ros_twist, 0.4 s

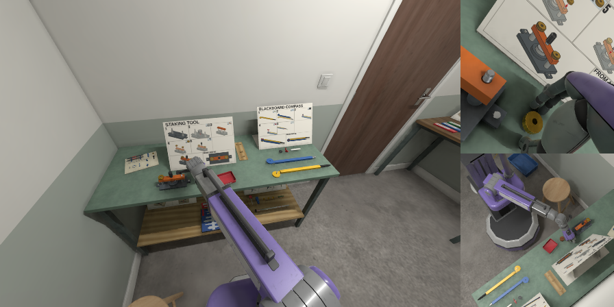R 695 242 816, 0 0 -100, 100 0 0, 42, tips 15 19 122, 24 76 123, 6 76 123, -8 31 78, -18 32 70. Base. Head -10 41. Camera 39 157 1544, 74 -13 -66, -17 -98 0

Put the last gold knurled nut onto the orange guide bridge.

twist: {linear: {x: 0.000, y: 0.000, z: 0.000}, angular: {x: 0.00, y: 0.00, z: 0.00}}
gripper: {position: 0.027}
thumb: {thumb_x: 0.000, thumb_y: 0.021, thumb_z: 0.000}
index: {index_x: 0.000, index_y: -0.022, index_z: 0.000}
middle: {middle_x: 0.000, middle_y: -0.020, middle_z: 0.000}
ring: {ring_x: 0.000, ring_y: 0.000, ring_z: 0.000}
little: {little_x: 0.000, little_y: 0.000, little_z: 0.000}
cmd_vel: {linear: {x: 0.000, y: 0.000}, angular: {z: 0.000}}
head: {pan: 0.00, tilt: 0.00}
